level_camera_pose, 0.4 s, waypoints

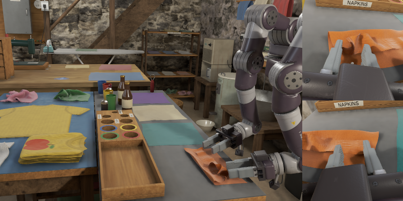R 238 459 972, -84 24 -48, -50 0 87, 40. L 274 460 807, -97 24 10, 11 -1 99, 40. Base. Camera 486, 1 28 96, 100 -3 0
R560615493416524452450500587040 L568615452403524510511499599040 B500500500

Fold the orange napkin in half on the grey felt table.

R567613496417528451449500586040 L576613452405528512512499599040
